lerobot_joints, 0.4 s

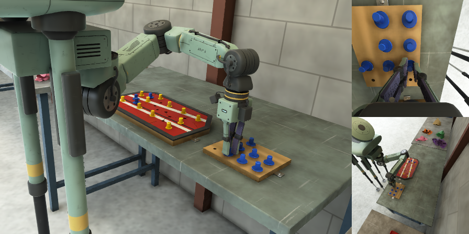R joints -28 108 82 126 -109 -86 -8, 523 -231 42, 0 0 -100, -100 2 0, 12. Torso joints 617. Base. Camera -132 -711 446, 63 68 -37, 75 -66 6
{"j1.pos": -28.0, "j2.pos": 107.7, "j3.pos": 81.7, "j4.pos": 125.9, "j5.pos": -109.3, "j6.pos": -86.3, "j7.pos": -7.6, "grip.pos": 10, "t1.pos": 617.4, "forward.pos": 0.0, "left.pos": 0.0, "turn_left.pos": 0.0}

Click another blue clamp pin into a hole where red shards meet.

{"j1.pos": -28.2, "j2.pos": 108.1, "j3.pos": 80.6, "j4.pos": 125.6, "j5.pos": -110.2, "j6.pos": -87.0, "j7.pos": -7.3, "grip.pos": 0, "t1.pos": 617.5, "forward.pos": 0.2, "left.pos": 0.0, "turn_left.pos": 0.0}
